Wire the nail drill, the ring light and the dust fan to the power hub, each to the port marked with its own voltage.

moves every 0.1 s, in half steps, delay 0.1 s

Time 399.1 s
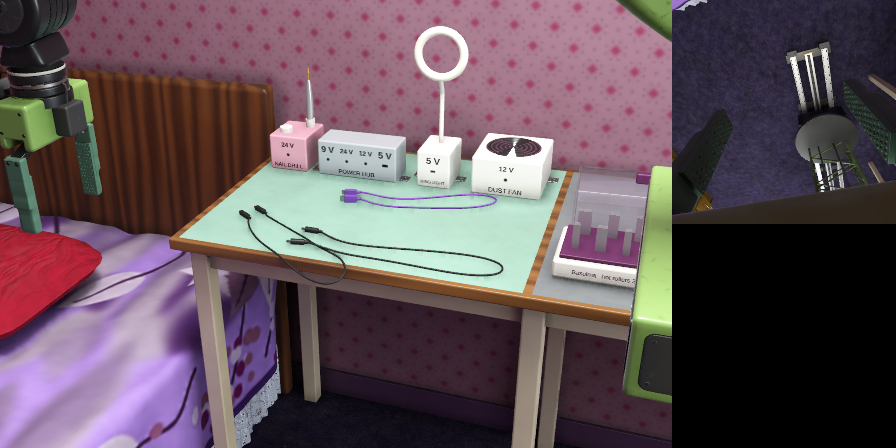C526 R414597479500600500537500593104e483443464

hold
B500500497
B501500488
B501500476
B502500465
B502500454
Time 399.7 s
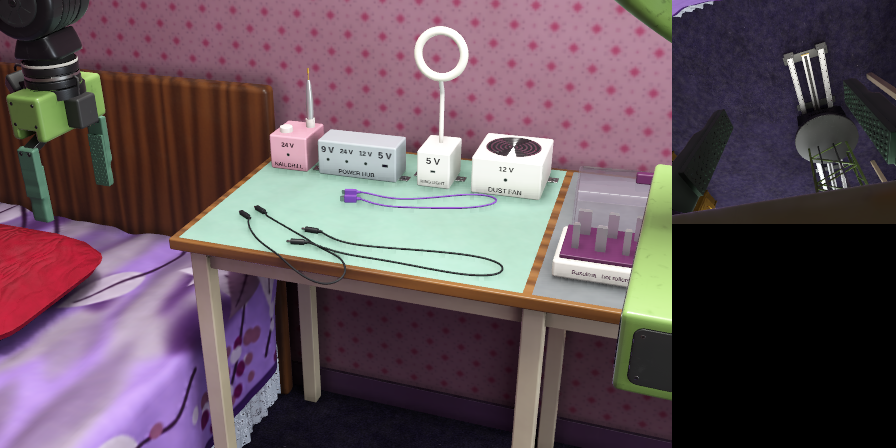C526 R416597490500600500542500591104e485443469

B502500445
B503501437
B504501430
B504500426
B503501423
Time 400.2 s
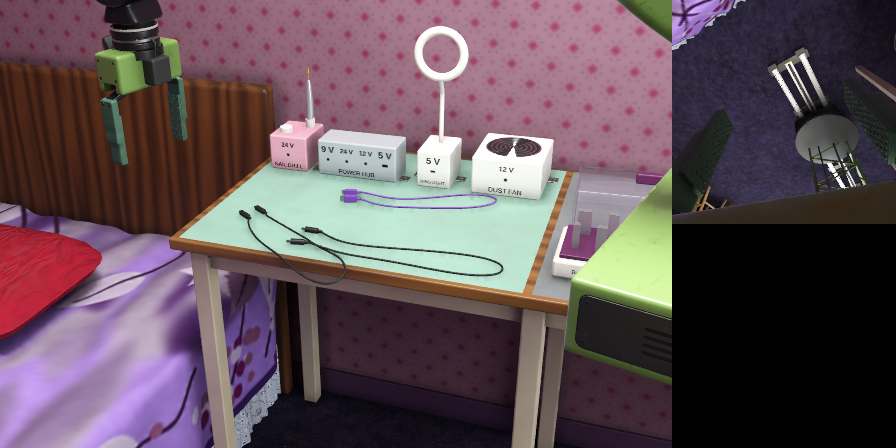C526 R433597535500600500561500579104e494443497

B503501422
B504501423
B503502426
B503502430
B503501437
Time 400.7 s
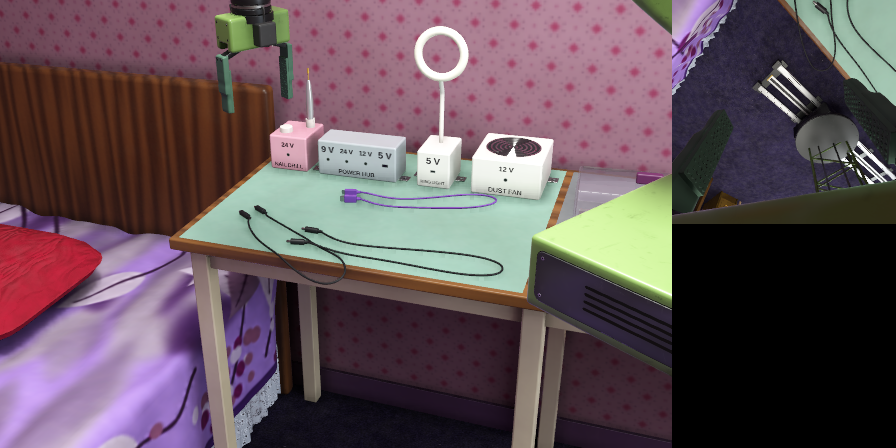C526 R473597588500600500583500556104e522443536

B502501445
B501501454
B501501465
B501501476
B501500488
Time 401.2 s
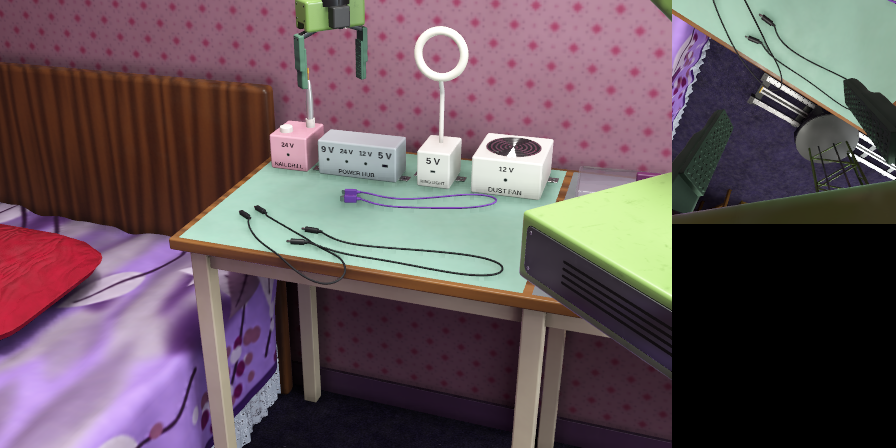C526 R499597609500600500591500542104e539443550

hold
hold
hold
hold
hold
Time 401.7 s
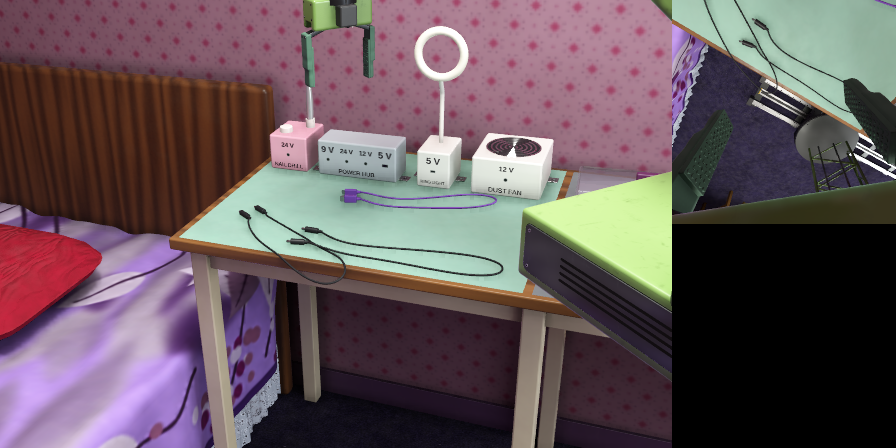C526 R499597610500600500591500542104e539443551

R500502500
R500510500e500510500
R500522500e500522500
R500532500e501534498
R500540500e500540500
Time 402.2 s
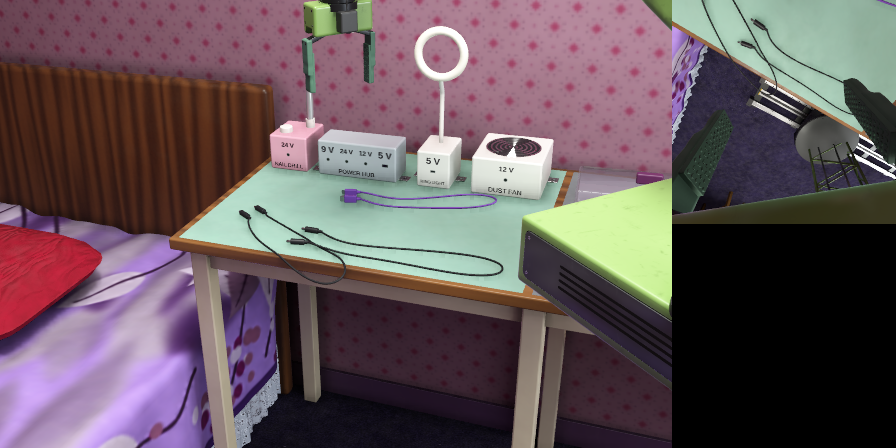C526 R499602610500600500591500542104e539447551

R500548500e498546504
R500550500e496546505
R500546500e498544504
R500540500e500540500
R500540500e500540500
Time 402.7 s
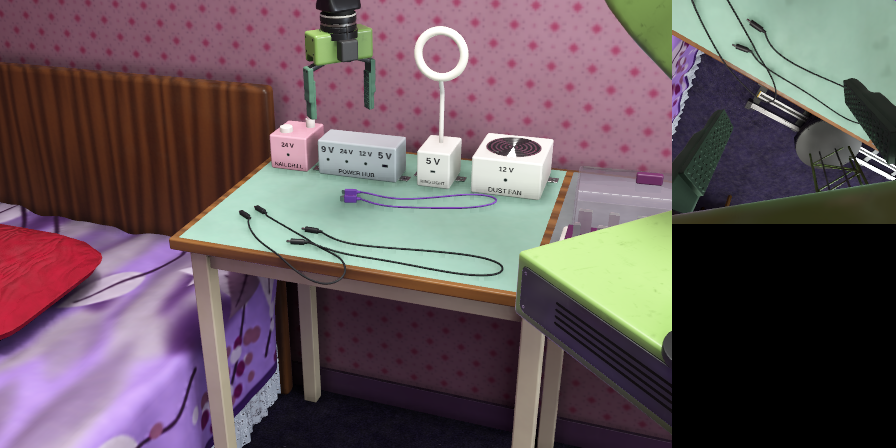C526 R500613610500600500591500542104e539457552

R500540500e500540500
R500540500e500540500
R500538500e501540498
R500540500e501542498
R500544500e500544500
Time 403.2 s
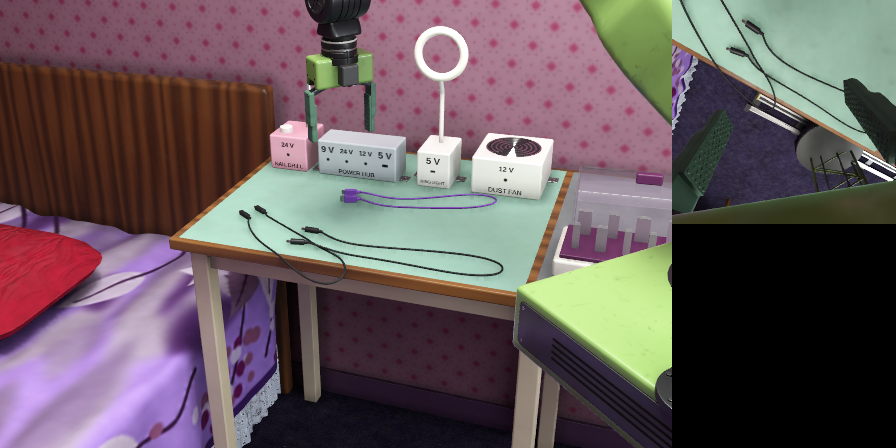C526 R500625610500600500591500542104e539470551

R500544500e500542500
R500542500e500542500
R500540500e500542500
R500542500e500542500
R500544500e500542500
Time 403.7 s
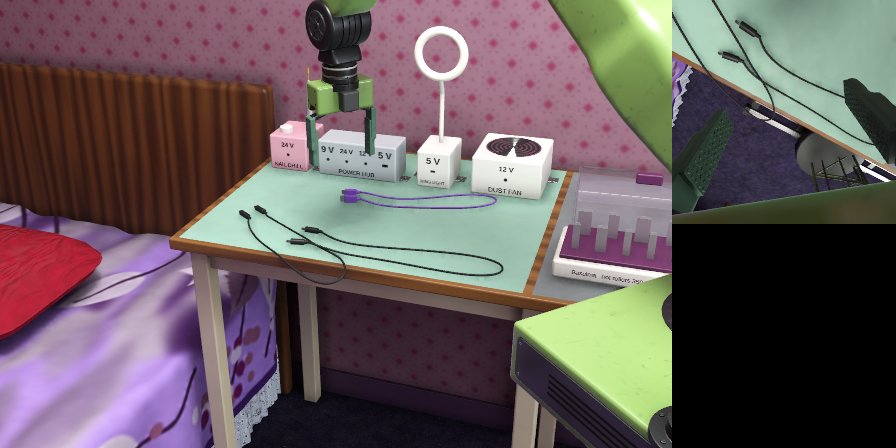C526 R499637610500600500591500542104e539482552

R500542500e500542500
R500540500e501540498
R500540500e501540498
R500538500e501538498
R500528500e503534495
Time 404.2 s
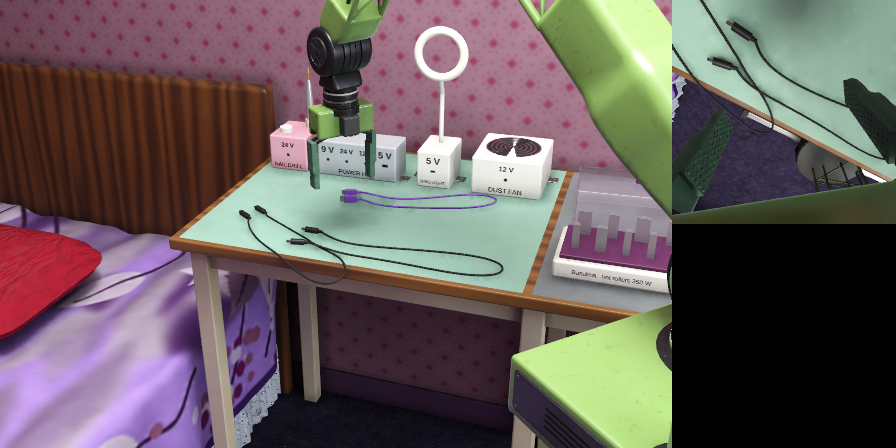C526 R499648610500600500591500542104e539493551

R500516500e503522495
hold
R500502500
hold
hold
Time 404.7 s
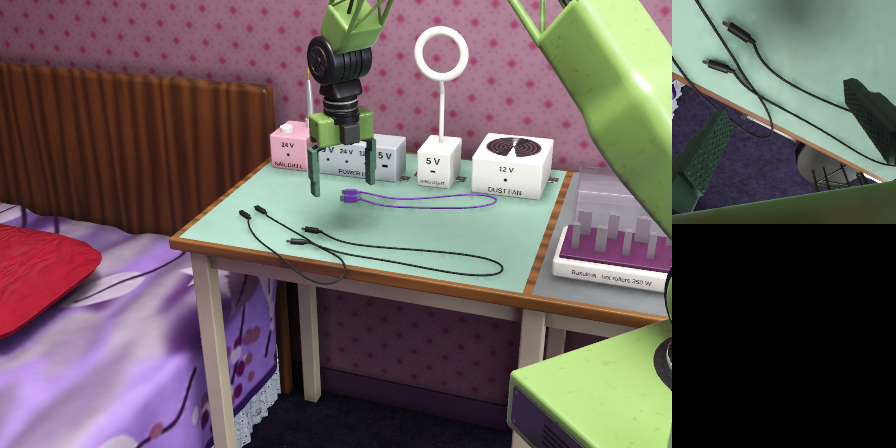C526 R500650610500600500591500542104e539496551

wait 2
R500500500
Re503504495
Re506506492
Re507510490
R500498500e508510488
Re509514486
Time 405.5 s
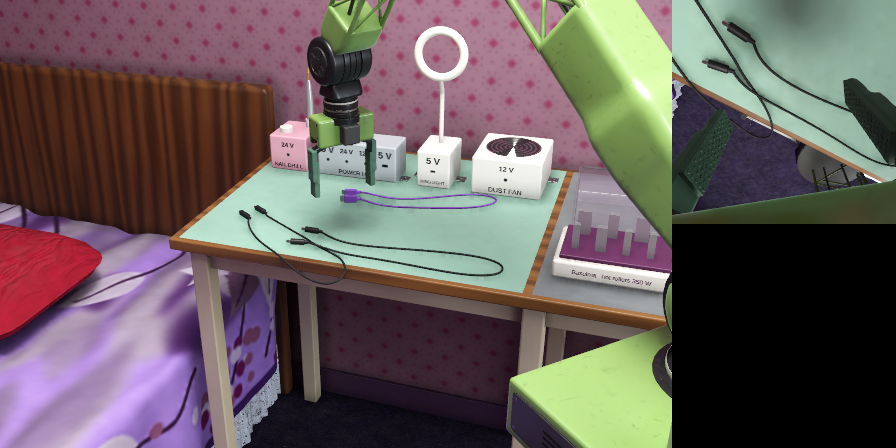C526 R500650610500600500591500542104e540497549

Re509516485
Re512518484
Re513518482
R500498500e513520482
Re513522482
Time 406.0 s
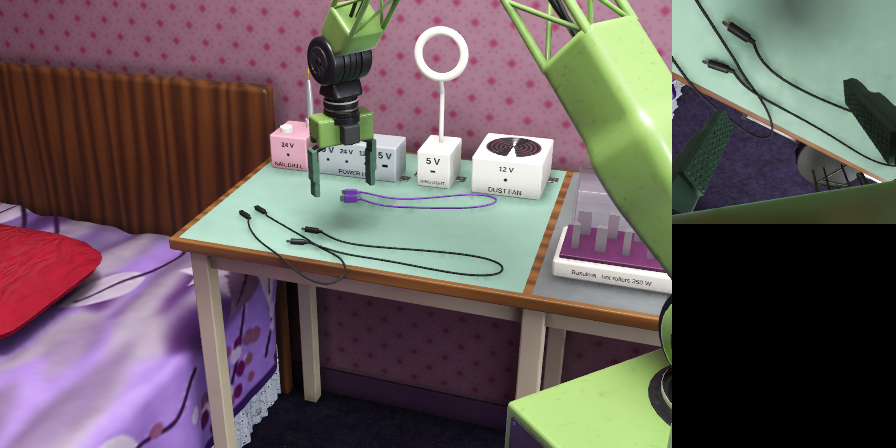C526 R500650610500600500591500542104e544503544

Re513522482
Re512522484
R500502500e512522484
Re512522484
Re509520485
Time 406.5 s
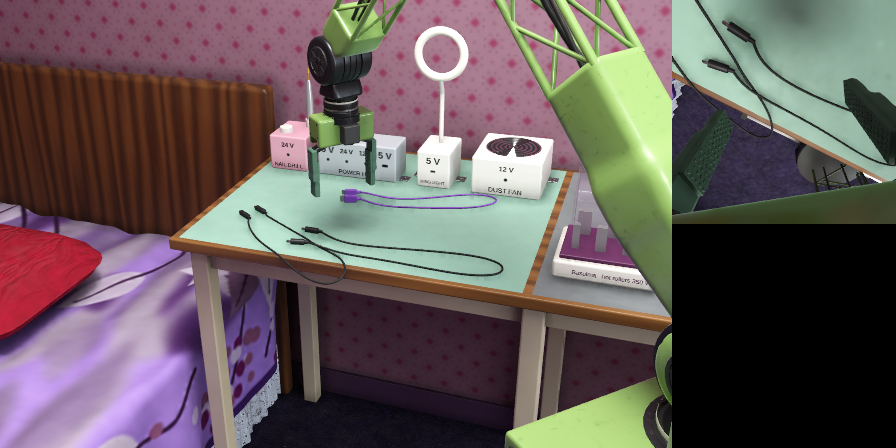C526 R500650610500600500591500542104e547509539

Re508518488
Re507516490
R500502500
Re503508495
hold
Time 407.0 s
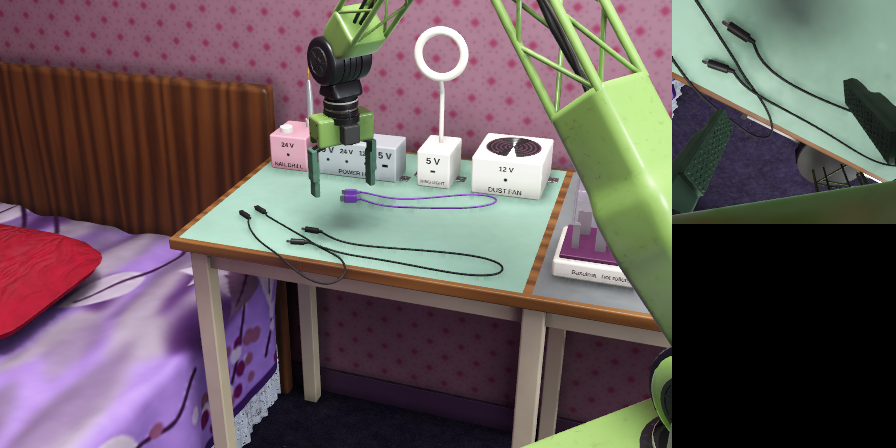C526 R500650610500600500591500542104e549512537

hold
hold
hold
R510504520507498503500
R522506543514494509500
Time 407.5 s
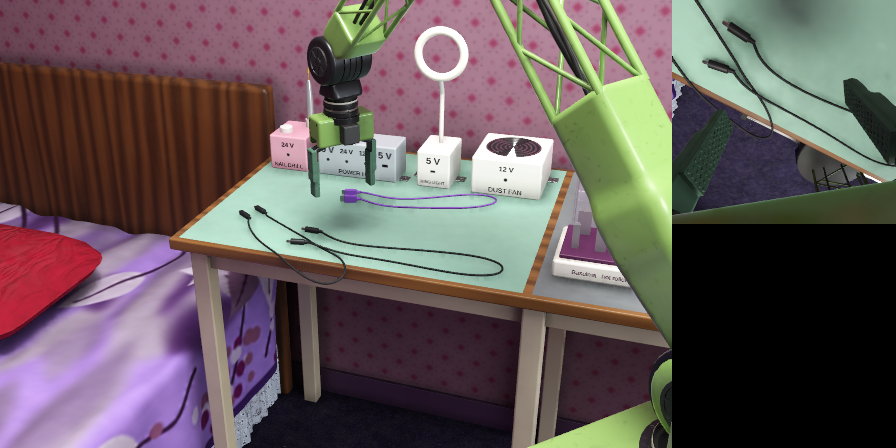C526 R500650610500600501591500542104e549512537

R536508565521492512500
R543510579526490514500
R545508585528488515500
R543506584528490515500
R535506567524492511500
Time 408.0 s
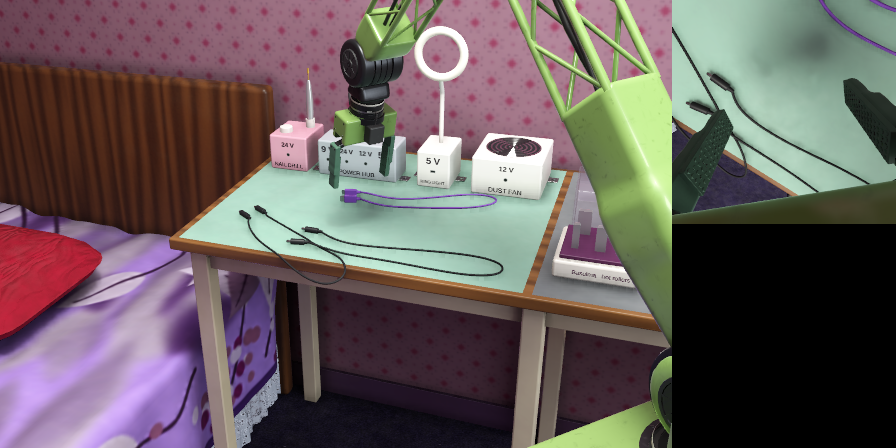C526 R510652630487597521587501550104e559512543

R526504548516494508500
R515502529511496505500
R509500518507498503500
hold
hold
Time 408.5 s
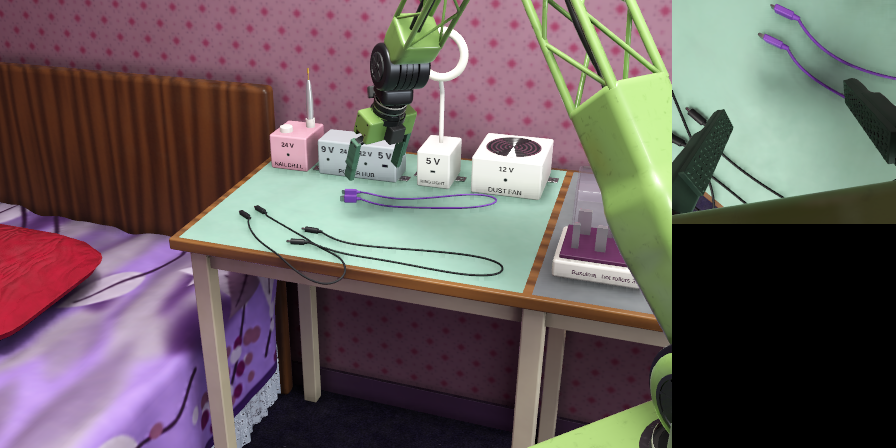C526 R515653639480593532584500554104e563513545

hold
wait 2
R497502507500492500500
R494504517501484503472
R493510530501476503500
R490512535501468503460
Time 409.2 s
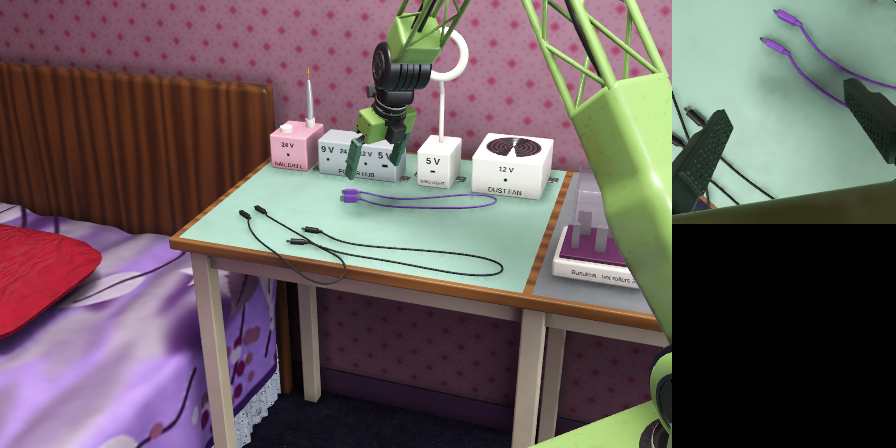C526 R514653641478593531581500558102e563514547

R490518541499462502460
R490522546500458504463
R489526552500452504500
R489528557500446504500
R489528557500444504500
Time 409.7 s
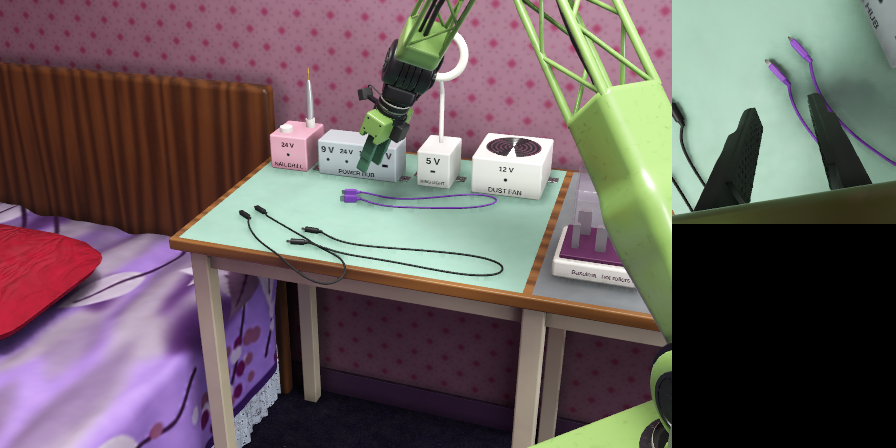C526 R512658653466592520555502584040e565524559

R489528552500446504500
R485530537498456504500
R483530523498468504500
R482522509501480503500
R489514504502490501500
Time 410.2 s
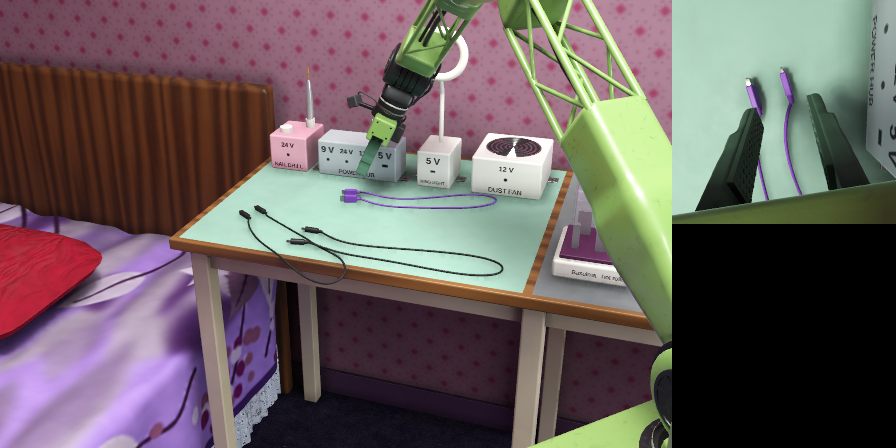C526 R508667665458591501512504599040e565542576

R496506500
R498504499
hold
hold
R489516499491500500486
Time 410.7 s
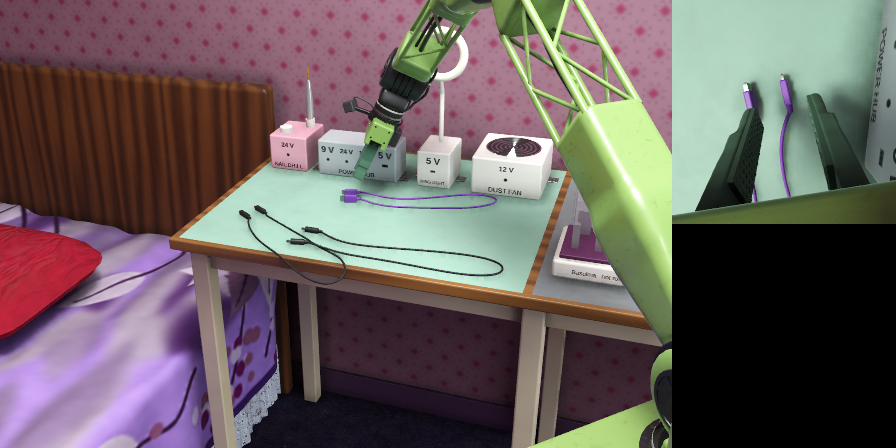C526 R507668665458591501509503600040e564542576

R478532501484500501478
R476542504484502501500
R484534501490502502484
R491526500
R495518502
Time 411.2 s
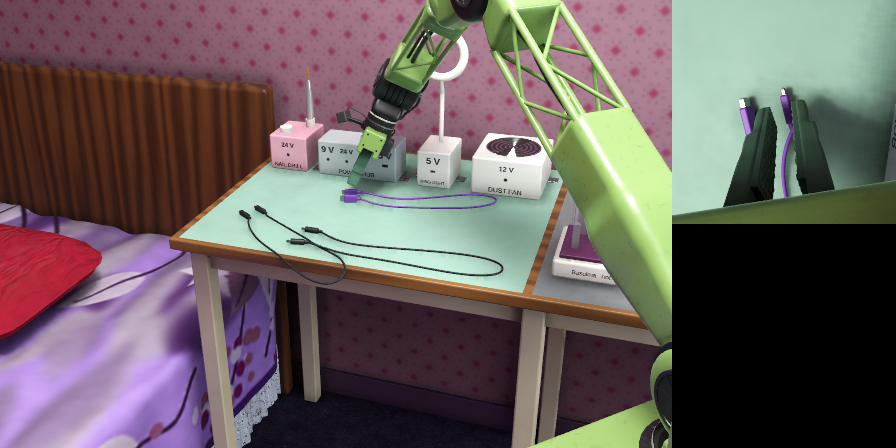C526 R502675665457590492510514599015e561551582

R497508501
hold
hold
R500498500500500500484
hold
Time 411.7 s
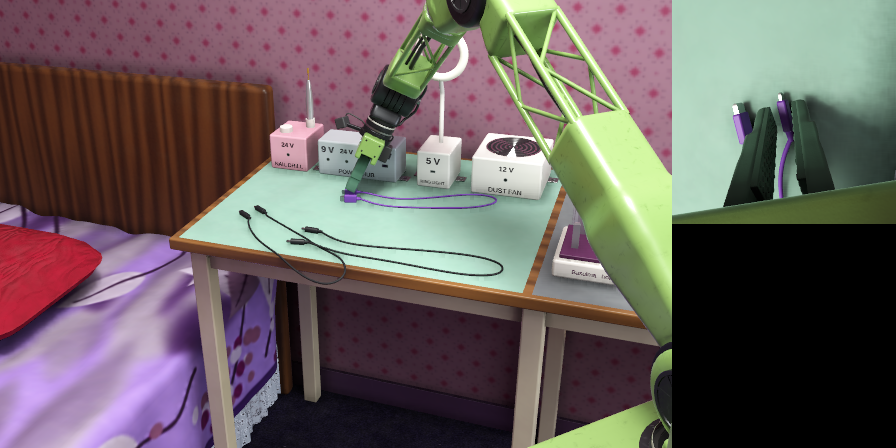C526 R502678665456590492510514599015e561553583

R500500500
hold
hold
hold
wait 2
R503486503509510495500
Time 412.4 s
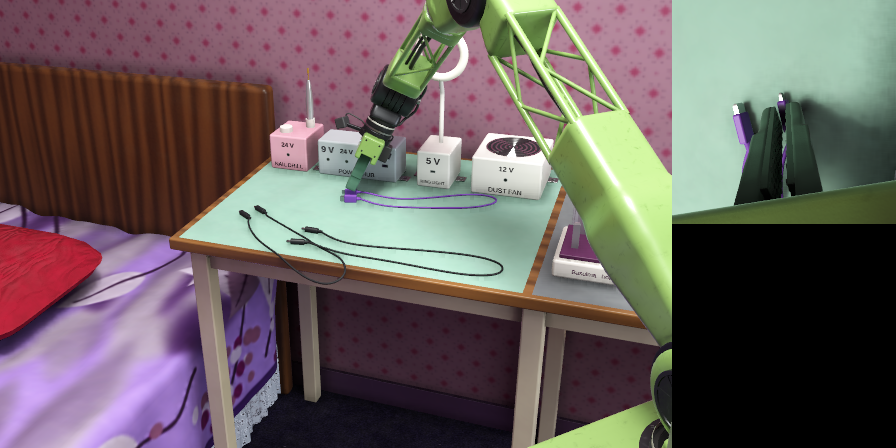C526 R502678665456590492510514599006e561553583

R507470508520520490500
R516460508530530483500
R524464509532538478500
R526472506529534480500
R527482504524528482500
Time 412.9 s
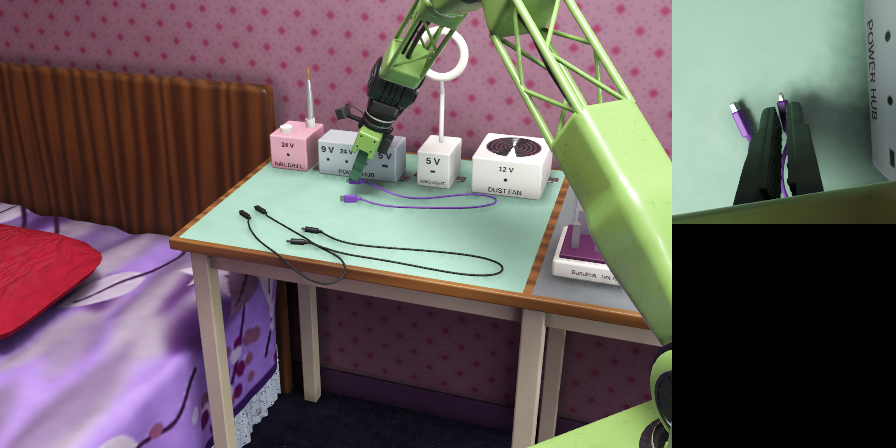C526 R506670667470593521534490594008e558537570

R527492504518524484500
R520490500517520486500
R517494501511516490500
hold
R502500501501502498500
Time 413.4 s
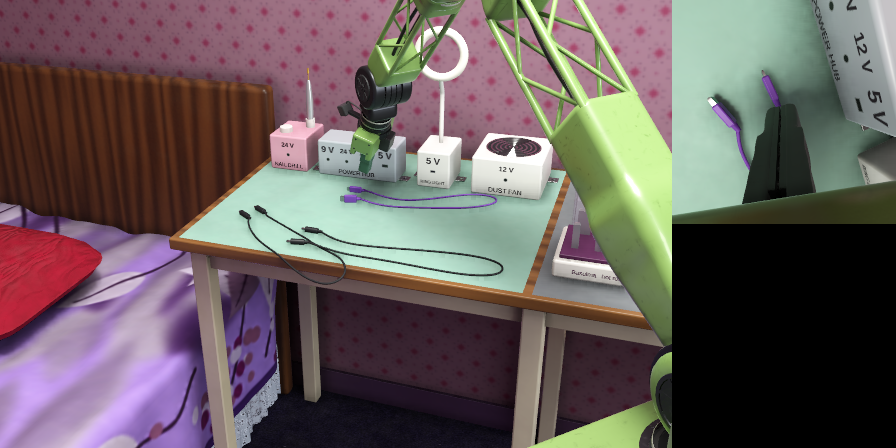C526 R511668667485591538547473584000e556533565

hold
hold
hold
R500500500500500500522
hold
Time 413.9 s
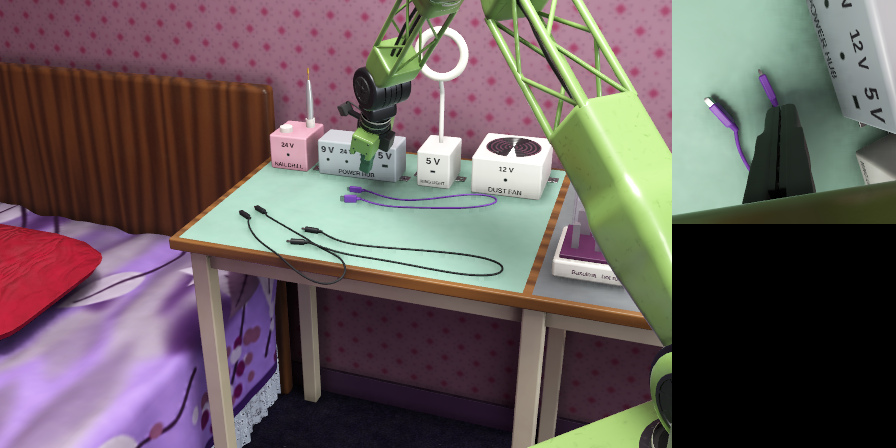C526 R511668668486591538548472583000e556533565

hold
hold
hold
hold
hold
R497504501497496503500
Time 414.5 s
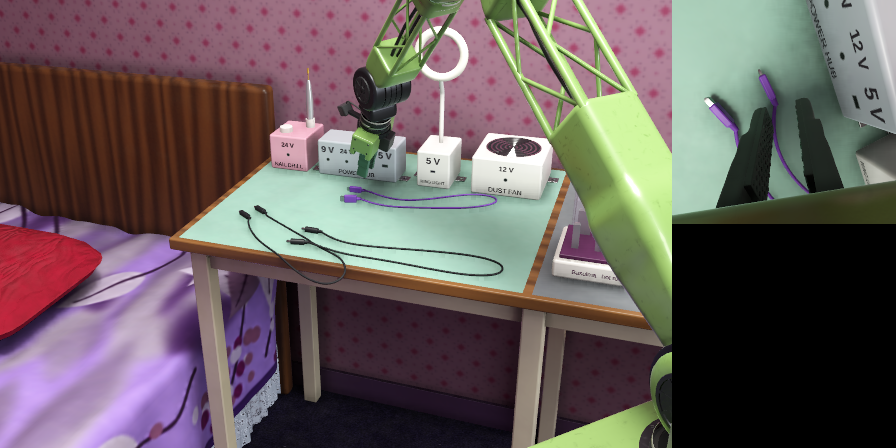C526 R511668668486591538548472583022e556533565

R493510501492492507500
R488516503488490512500
R485520504486486516500
R482524505484482519500
R480526506481480522497
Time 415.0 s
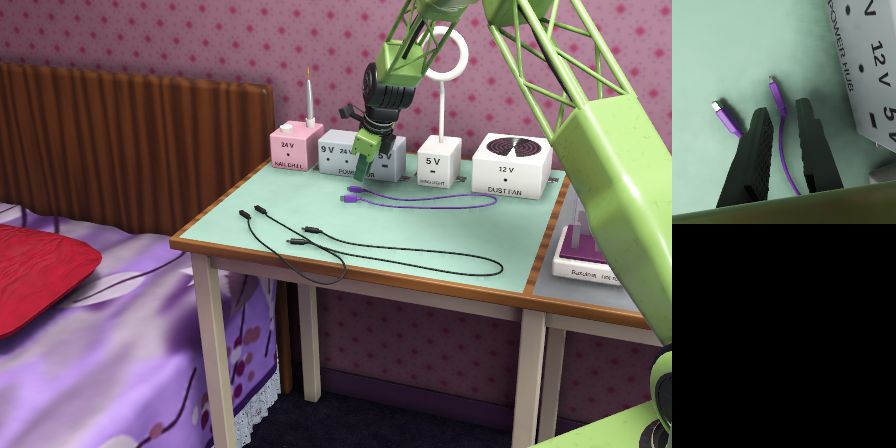C526 R508672668472592526541487590022e559538571

R478528505483482518500
R482534505489486515496
R487528500494492508500
R495520502497498503482
R497508501
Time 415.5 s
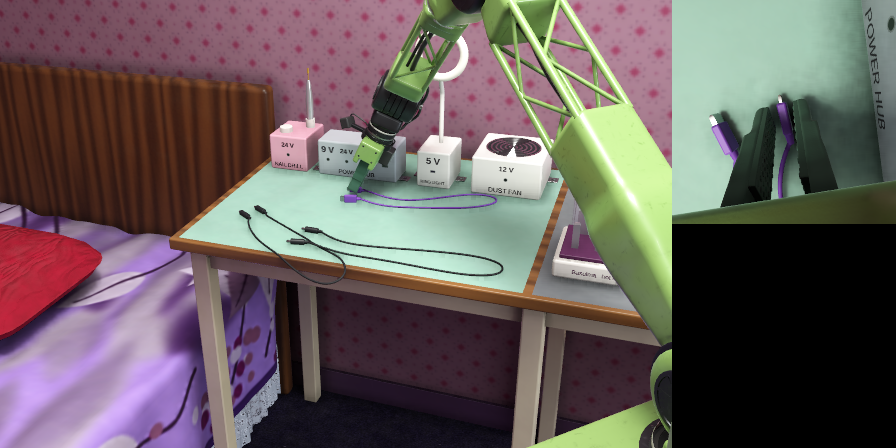C526 R504679669460591514532500595016e560546578

R500504500
hold
hold
hold
R488500492500504500500
R478498485500510500500
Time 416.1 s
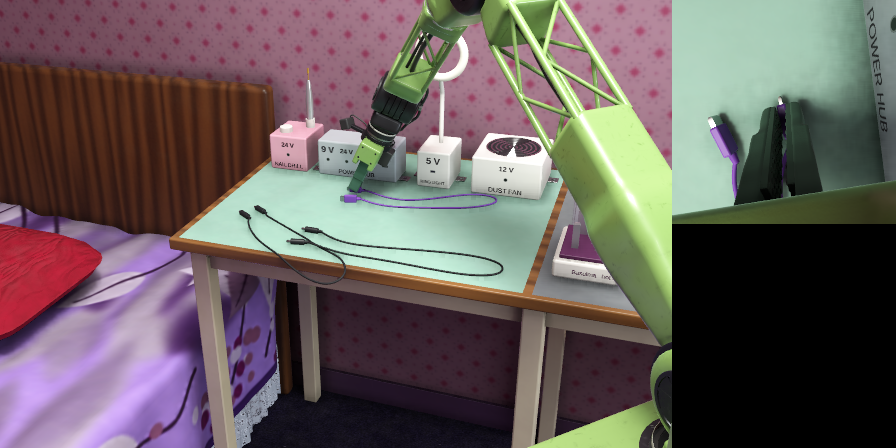C526 R504679669460591514532500595006e560547578

R478500485500514500500
R486504491500516500500
R494504495500512500500
R495504496500508500512
R496504498
